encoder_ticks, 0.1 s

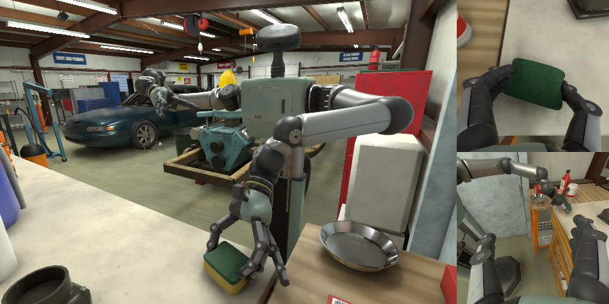R joints 45 81 -18 116 -53 51 160, 461 -224 272, 12 93 -35, 99 -12 4, 126, tips 0 -75 145, 23 74 147, 0 74 147, -23 74 147. L joints 87 37 -92 86 -49 -35 -148, 777 187 22, 73 -1 -68, -5 -100 -4, 79, tips 0 52 145, 23 -40 146, 0 -45 147, -23 -100 131. Torso joints 850. Camera 1080 379 355, -81 -51 -29, -53 85 -2
2559,2966,1839,3365,1440,2626,3864,126,0,-75,145,23,74,147,0,74,147,-23,74,147,3036,2466,998,3023,1493,1647,368,79,0,52,145,23,-40,146,0,-45,147,-23,-100,131,850

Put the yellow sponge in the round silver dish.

2558,2966,1839,3366,1441,2626,3865,126,0,-75,145,23,74,147,0,74,147,-23,74,147,3042,2473,1002,3032,1480,1649,374,63,0,47,145,23,-38,146,0,-40,147,-23,-100,131,849
